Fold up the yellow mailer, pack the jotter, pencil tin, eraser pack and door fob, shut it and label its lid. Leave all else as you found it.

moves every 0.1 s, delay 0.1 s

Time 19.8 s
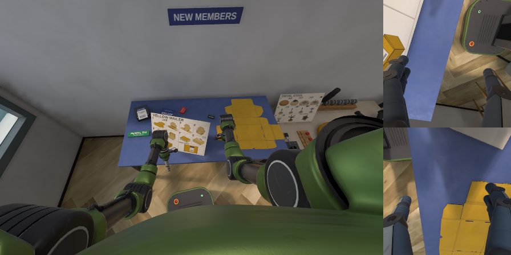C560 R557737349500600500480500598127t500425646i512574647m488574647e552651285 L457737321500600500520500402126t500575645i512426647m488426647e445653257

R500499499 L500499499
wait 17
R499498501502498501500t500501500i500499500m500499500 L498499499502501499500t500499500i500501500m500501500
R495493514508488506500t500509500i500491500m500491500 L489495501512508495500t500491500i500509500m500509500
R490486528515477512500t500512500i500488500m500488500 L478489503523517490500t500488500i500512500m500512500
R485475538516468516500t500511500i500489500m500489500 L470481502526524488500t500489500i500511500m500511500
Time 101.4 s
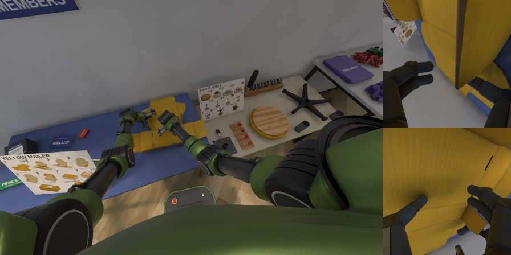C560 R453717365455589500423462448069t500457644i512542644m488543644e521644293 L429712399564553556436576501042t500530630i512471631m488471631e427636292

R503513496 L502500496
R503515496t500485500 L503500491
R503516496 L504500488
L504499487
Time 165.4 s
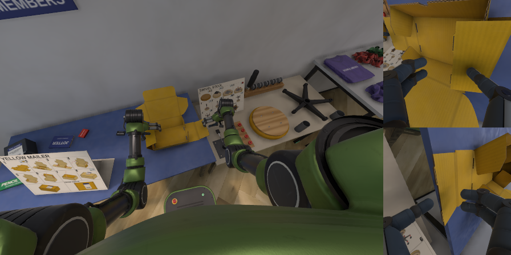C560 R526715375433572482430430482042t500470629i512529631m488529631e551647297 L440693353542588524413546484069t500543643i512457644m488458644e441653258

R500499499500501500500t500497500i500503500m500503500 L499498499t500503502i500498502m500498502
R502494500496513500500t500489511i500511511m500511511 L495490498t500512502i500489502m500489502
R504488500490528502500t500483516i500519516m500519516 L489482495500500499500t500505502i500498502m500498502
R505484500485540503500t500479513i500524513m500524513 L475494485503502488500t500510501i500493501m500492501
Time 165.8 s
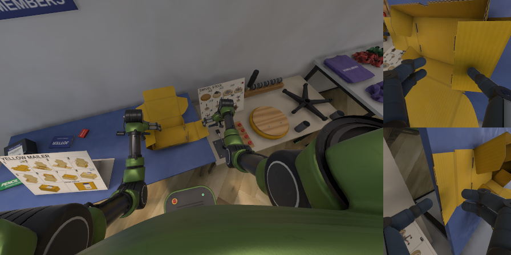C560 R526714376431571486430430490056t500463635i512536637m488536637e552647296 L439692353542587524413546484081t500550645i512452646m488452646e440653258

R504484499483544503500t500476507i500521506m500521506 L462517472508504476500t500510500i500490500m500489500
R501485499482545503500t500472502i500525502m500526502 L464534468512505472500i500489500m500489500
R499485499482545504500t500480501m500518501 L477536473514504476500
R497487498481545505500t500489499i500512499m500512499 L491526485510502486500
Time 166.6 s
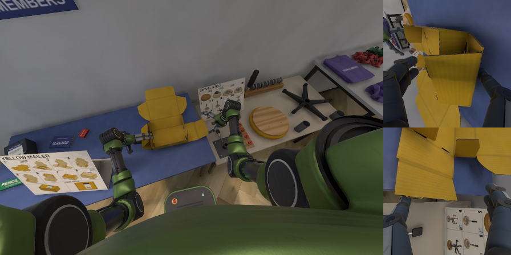C560 R526705377436570533479444580127t500425645i512574646m488574646e553651285 L427702343571563533434575499103t500561645i512441647m488441647e437655247

R490492496475541506500
R489493495473539506500
R489494494471538506500
R489494494469537505500
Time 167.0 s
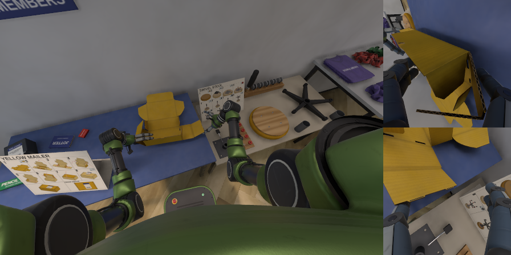C560 R522703376449577539528472592127t500425646i512574647m488574646e552652284 L427702343570563533434575499103t500561645i512441647m488441647e438655247

R488493494467536505500
R487493494466534506500
R486494493465533506500
R487494493464532506500t500500499
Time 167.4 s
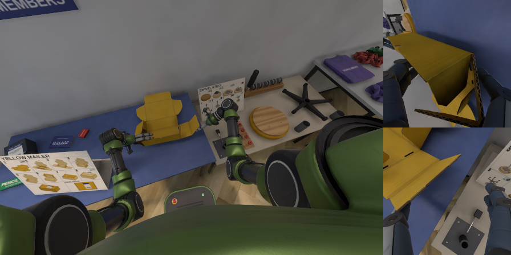C560 R518701373459588525566510574127t500425646i512574647m488574646e552651286 L427702343570563533434575499103t500561645i512441647m488441647e438655247

R486494493463531506500
R486495493462530506500t500499499
R485495493461529507500
R485495493461529507500
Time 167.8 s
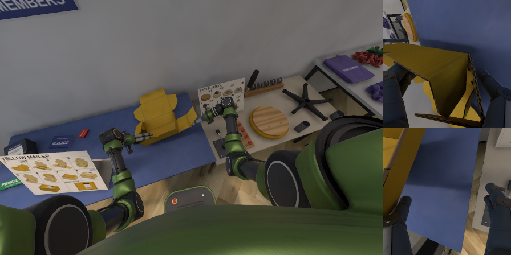C560 R513699371457590499585541532127t500426645i512574647m488574646e552649291 L427702343570563533434575499103t500561645i512440647m488441647e438655247

R484496493461528508500
R483497493461528508500
R482498493460527509500t500499500
R481499493460526509500
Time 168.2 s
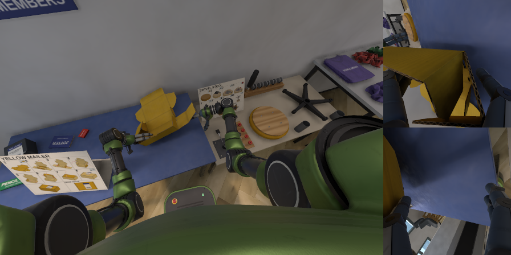C560 R506698368444578474583552478127t500425645i512574647m488574646e552649293 L427702342570563533434575499103t500561645i512440647m488441647e438655247

R480499493460525510500t500498500
R478499493460524511500 Lt500499501
R477500493460524513500
R476501493460524514500 Lt500499500i500501499
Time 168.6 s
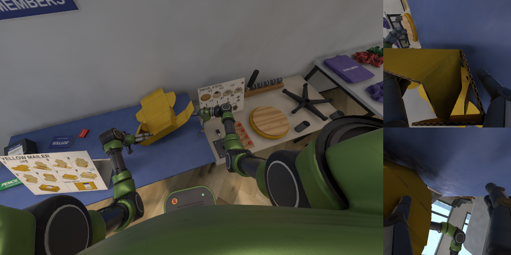C560 R498697365425553461562537431127t500426646i512574647m488574646e551649292 L427702342570563533434575499103t500561646i512440647m488441647e438655247

R476502493461523515500
R479502494466519513500t500497498 Li500501500m500501500
R483501495473515511500 Lt500496500i500504501m500504500
R490500497484509507500 Lt500496501
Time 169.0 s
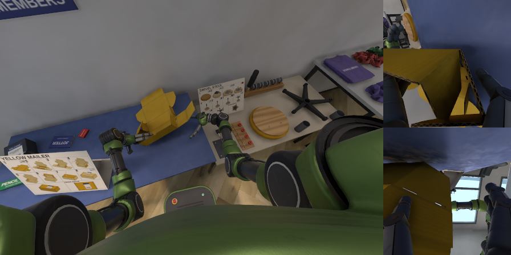C560 R491697363409523465538510408127t500425646i512574647m488574646e550650288 L427702343570563533434575499102t500560646i512441646m488441647e438655247

R495500497492505504500 Lt500496501i500504501m500504501
Lt500498500m500503500
R500499499500500500500 Li500501500m500501500
Rt500501500 Lt500501500
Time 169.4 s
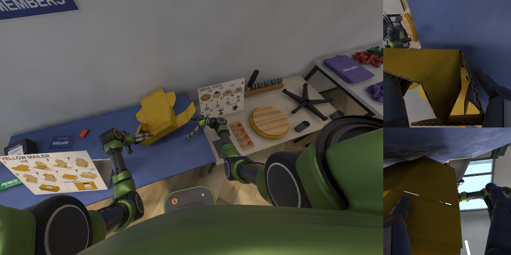C560 R488697363405512470530498405127t500423645i512574647m488574646e550651285 L427702343570563533434575499094t500555646i512445647m488445647e438655247

Lt500501500
hold
Rt500500501 L500499499
Rt500500501 L496494498t500502500i500498500m500498500
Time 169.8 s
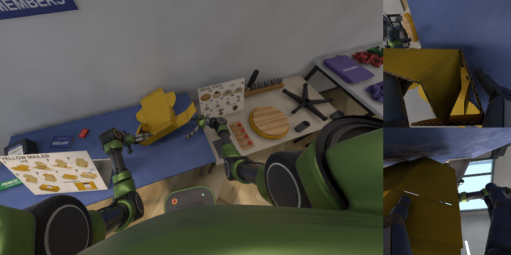C560 R488697363405513470530498405127t500424645i512574647m488574646e550651285 L427702343570563533434575499094t500556646i512445647m488446647e438655247

L491488497t500503500i500497500m500497500
Rt500501500 L487483496t500511500i500488500m500488500
L485481496t500505499i500495499m500495499
L484478494t500509499i500491499m500491499
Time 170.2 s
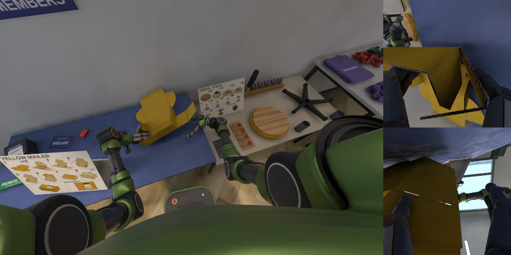C560 R488697363405513470530498405127t500425646i512574647m488574646e550651285 L424698342570563533434575499108t500563646i512438647m488439647e437654247

L483475493
L481472491t500505500i500494500m500494500
L481470491
L484468490
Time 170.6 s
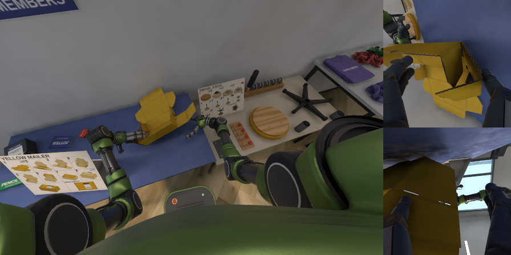C560 R488697363405513470530498405127t500425645i512574647m488574646e550651285 L417689339570563533434575499121t500569645i512432647m488432646e435654249

L487467490
Rt500499500 L490466491
R500500499 L491467492
R501506495 L494476494
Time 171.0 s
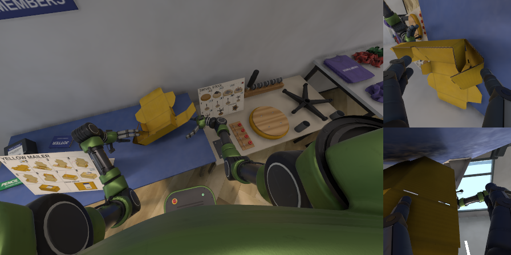C560 R488697363405513470530498405127t500425646i512574647m488574646e550651285 L412677336570563533433575499121t500570646i512431647m488431647e432654251

R502513490
R505515485
R507513482
R509510479t500501500
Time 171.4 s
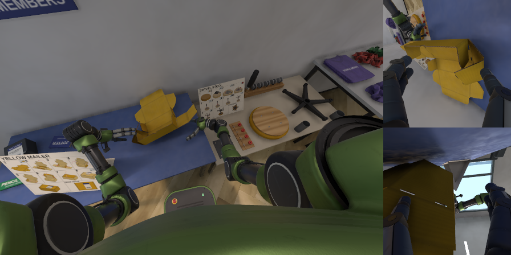C560 R489701360405513470530498405127t500424645i512574647m488574646e550652283 L411673335570563533434575499121t500570646i512431647m488431647e432653251

R510507478
R510505477
R511503477
R511503477
